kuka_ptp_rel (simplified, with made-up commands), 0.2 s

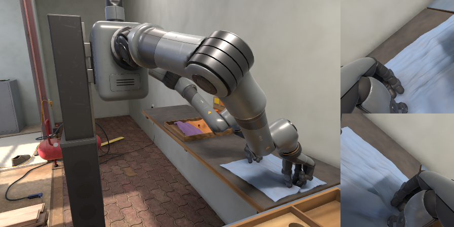R joints 24 82 -67 102 22 -24 73, 529 -399 817, 0 0 -100, 100 -1 0, 17, tips 16 32 124, 25 65 126, 6 64 125, -13 40 67. L joints 68 -5 -97 60 32 -66 103, 534 -215 817, 0 -2 -100, -100 0 0, 16, tips 17 -30 124, 25 -62 125, 6 -64 125, -13 -40 67. Torso joints 711. Base. Camera -77 -822 1218, 36 90 -25, 93 -38 -1

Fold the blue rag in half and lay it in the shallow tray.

R: PTP_REL {A1 -0.04, A2 0.03, A3 0.03, A4 0.05, A5 -0.04, A6 -0.01, A7 0.04}
R: GRIP(6.7)
R: SET_thumb({thumb_x 0.0, thumb_y 3.6, thumb_z 0.1})
R: SET_index({index_x -0.2, index_y -3.8, index_z -0.5})
R: SET_middle({middle_x 0.0, middle_y -4.2, middle_z -0.1})
L: PTP_REL {A1 0.00, A2 0.04, A3 0.01, A4 0.08, A5 -0.02, A6 -0.04, A7 0.03}
L: GRIP(8.4)
L: SET_thumb({thumb_x 0.0, thumb_y -1.8, thumb_z 0.1})
L: SET_index({index_x -0.3, index_y 1.8, index_z 0.6})
L: SET_middle({middle_x 0.0, middle_y -0.1, middle_z 0.2})
